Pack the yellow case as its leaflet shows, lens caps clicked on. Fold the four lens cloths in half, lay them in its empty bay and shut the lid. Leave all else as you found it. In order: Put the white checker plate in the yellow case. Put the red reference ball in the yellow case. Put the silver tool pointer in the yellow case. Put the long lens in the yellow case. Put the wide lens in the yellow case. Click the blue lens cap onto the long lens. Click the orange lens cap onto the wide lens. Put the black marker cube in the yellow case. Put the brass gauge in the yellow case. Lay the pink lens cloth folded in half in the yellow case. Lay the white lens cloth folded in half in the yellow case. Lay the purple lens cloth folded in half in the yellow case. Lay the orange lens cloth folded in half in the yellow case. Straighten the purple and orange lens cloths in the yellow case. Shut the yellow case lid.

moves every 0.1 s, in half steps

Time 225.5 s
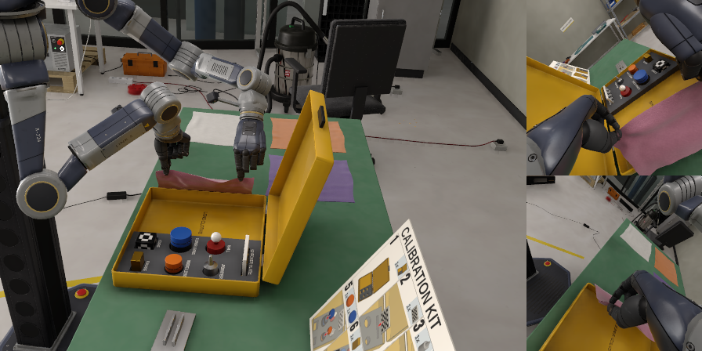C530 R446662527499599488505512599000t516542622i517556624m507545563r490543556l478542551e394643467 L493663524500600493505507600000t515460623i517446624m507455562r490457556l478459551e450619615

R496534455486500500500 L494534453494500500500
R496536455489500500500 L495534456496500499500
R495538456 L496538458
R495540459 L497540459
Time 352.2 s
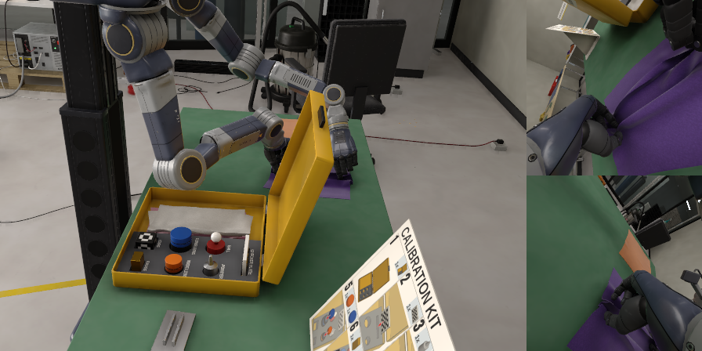C530 R519689584526597500505498600013t515527624i515567625m506543574r490540566l479539560e459643498 L566691581525597497506501600000t516463622i516444623m506456572r490460563l479461557e491627643

Rt500501500i500499500m500501500r500501500l500499500 Lt500503501i499496501m500500497r500500497l500500498
Rt500509498i501490498m500500499r500500499l500500499 Lt500503501m500500497l500500498
Rt500499501i500500501m500500501r500500501l500500501 L497498500i500498501r500499499
Rt500504499i500495499m500499500r500500499l500501500 Lt500502501i500499501m500500499r500499500
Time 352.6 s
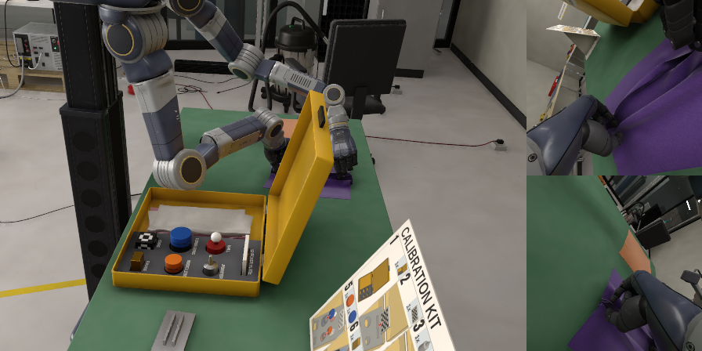C530 R519689584526597500505498600004t515534623i516561625m506544574r490540566l479539559e459643498 L566691581525597497506501600002t515465623i516441624m506456568r490460560l479460555e491627643

Rt500498501i500501501m500500501r500500501 Li500499501m500500501r500499501l500500501
Rt500504499i500495499m500500499r500500499 Lm500500502r500500502l500500502
Rt500499501i500501501m500500501r500500501 Lm500500503r500500502
Rt500505499i500495499m500500499r500500499 Lr500500502l501500502
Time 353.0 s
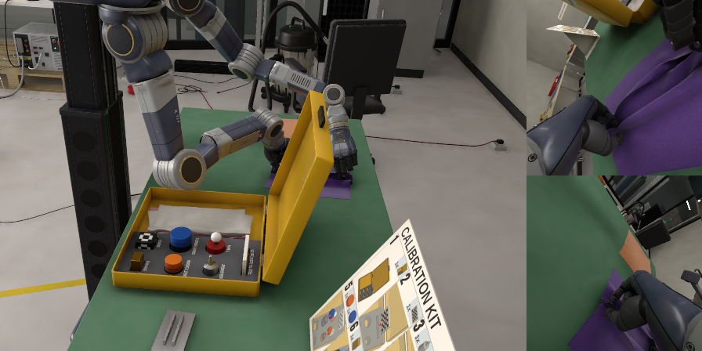C530 R519689584526597500505498600002t515534623i516559625m506543574r490540566l478540559e459643498 L566690581525597497506501600003t515466624i516440625m507456570r490459562l478460556e491627643

Rt500499501i500500501m500500501r500500501l500499500 Lm500500502
Rt500503499i500496499m500501500r499500500 Lr500500501
Rt501510497i502489496m500500498r500500498l501500498
Rt500500501i500501500m500500501r500500501l501500500 Lm500500501r500501501
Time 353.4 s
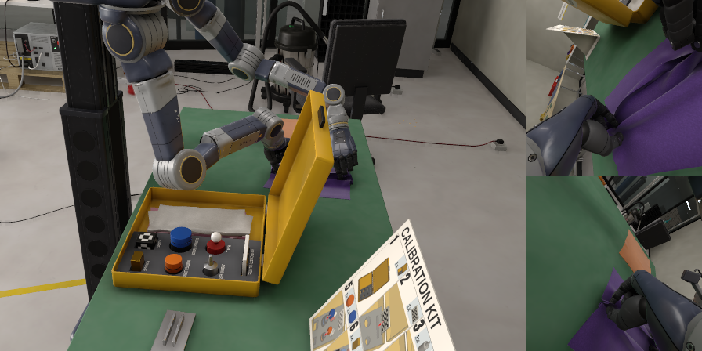C530 R519689584526597500505498600000t516538623i517554624m506544573r490540565l479539558e459643498 L566690581525597497506501600003t515466624i516440625m507457572r490459564l479460558e491627643

Rt500498501i500502501m500500501r500500501 Ll500501501
Rt501509497i502491497m500500499r500500499l500500499
Rt502521491i504479491m500500497r500500497l500500497
Rm500500497r500500497
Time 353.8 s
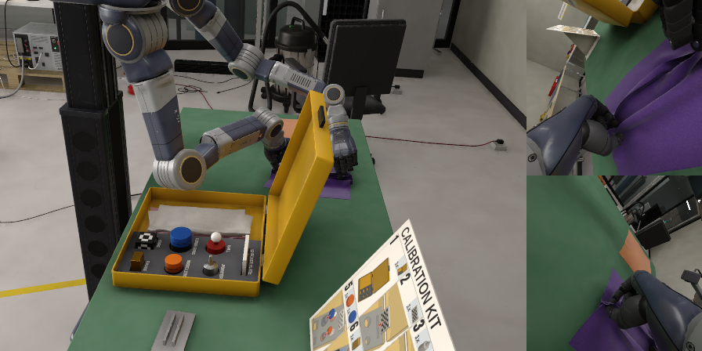C530 R519689584526597500505498600000t515539623i517553624m506544572r490540564l479539557e459643498 L566690581525597497506501600003t515466624i516440625m507457573r490460565l479461558e491627643

Rt503527487i505474486m500500497r500500497l501501497
Rt504529485i506473484m500500497r500500497
Rt504530485i506472484m500500497r500500497l501501498
Rm500500497r500500497l500500498
Ri506471484m500500497l500500498
